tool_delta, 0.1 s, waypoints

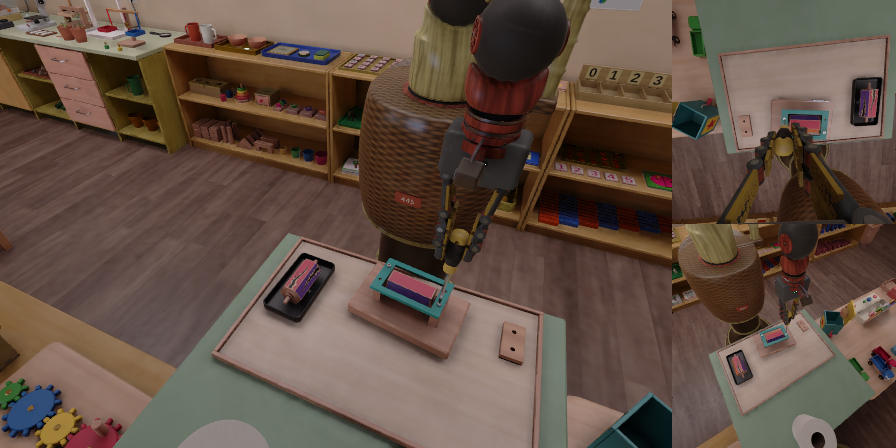R 175 375 392, 0 100 0, -89 0 46, 24. Camera 1312, 0 65 76, 100 0 0

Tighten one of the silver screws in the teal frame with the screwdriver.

R500500502500500501491
